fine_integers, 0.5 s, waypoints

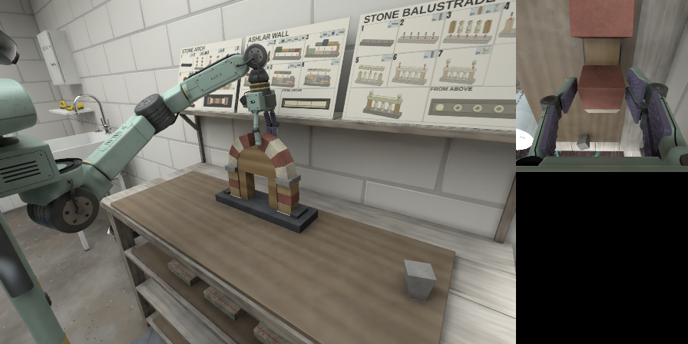R 760 -216 293, 0 -8 -100, 100 0 0, 63. Base. Camera 125 -730 498, 70 61 -37, 64 -77 -7
75978,-21583,29267,21862,21822,-854,6265,0,0,0

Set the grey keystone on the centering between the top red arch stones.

74853,-24534,33156,21399,21906,-1104,7273,-1,-22,0
